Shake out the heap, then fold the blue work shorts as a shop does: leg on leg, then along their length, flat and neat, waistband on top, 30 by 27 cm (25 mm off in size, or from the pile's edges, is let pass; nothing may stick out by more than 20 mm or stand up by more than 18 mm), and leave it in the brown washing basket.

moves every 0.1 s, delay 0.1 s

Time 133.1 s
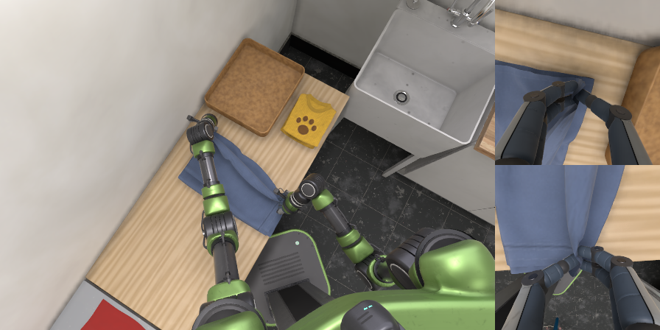C577 R535832290478597513550500587000t500495642i512508645m488508644e606779227 L455828364484598509541498591000t500505643i512492645m488493645e479761259

R501518501500500499500 L502531502
R501514500500500499500 L501524501500499499500
R501509500 L501515500500500499500
hold
hold
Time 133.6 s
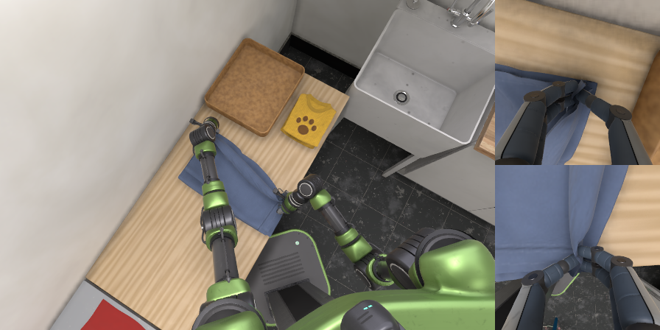C577 R535838290479597512550500587000t500495642i512508645m488508644e605779228 L456837365485598509540498591000t500505643i512492645m488493645e478758263

R500500499 L500500499
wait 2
R500499499 L500499499
R499496498 L498494496
R498491496 L496487492
R496485493 L493478487
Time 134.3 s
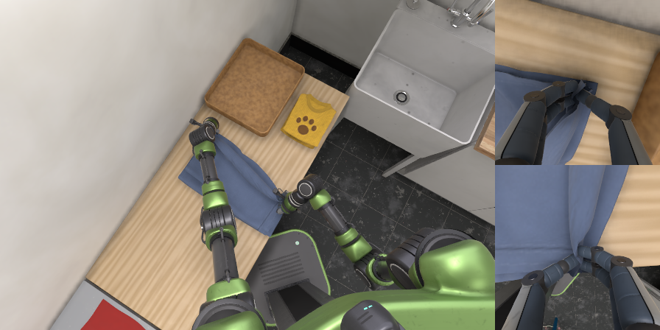C577 R535837290479597512550500587000t500495642i512508645m488508644e605779228 L455836364485599509541498591000t500505643i512492645m488493645e478759262

R494480490 L491471482
R492477488 L489466477t500490495i500509496m500508496
R491476486 L487464474t500487494i500511495m500510496
R490476485 L486463472t500485492i500513494m500513494
R490477483 L484463471500501501500t500482490i500515493m500515493
